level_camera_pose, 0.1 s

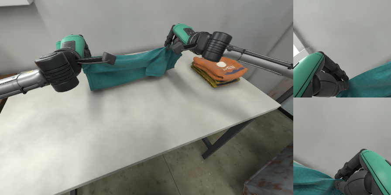R 94 236 510, -30 76 58, -23 -64 73, 0, tips 17 38 125, 22 52 126, 4 51 125, -12 47 121, -28 49 109. L -209 236 409, -12 77 63, 25 64 -73, 0, tips 15 -41 125, 20 -55 127, 4 -52 127, -13 -47 122, -28 -49 109. Base. Head -4 36. Camera 425, 1 74 67, 100 -1 0
R524559378470576558477436573000t500500500i500500500m500500500r500500500l500500500 L448559352488577563525564427000t500500500i500500500m500500500r500500500l500500500 B500500500 E500500

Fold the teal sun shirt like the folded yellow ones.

R526564373471578556476437574000t501522491i498487495m500495497 L450564348489578562525562426000t502476491i500514494m501508496
